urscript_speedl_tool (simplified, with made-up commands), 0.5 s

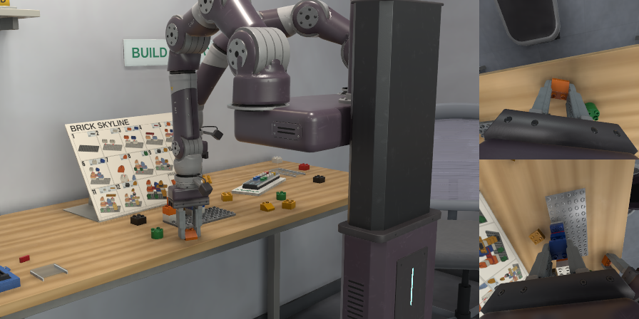R -138 380 1608, 0 100 -1, 68 -1 -73, 31. L -131 465 1416, 0 100 0, -92 0 -39, 31. Base. Camera 1261, 0 19 98, 100 1 0

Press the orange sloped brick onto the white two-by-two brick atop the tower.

right: speedl(in_tool([0.003, 0.001, 0.009, 0.00, 0.02, 0.00]), a=5)
right: rq_move(255)
left: speedl(in_tool([0.000, 0.000, 0.000, 0.00, 0.00, 0.00]), a=5)
left: rq_move(255)
set_base([0.000, 0.000, 0.000])
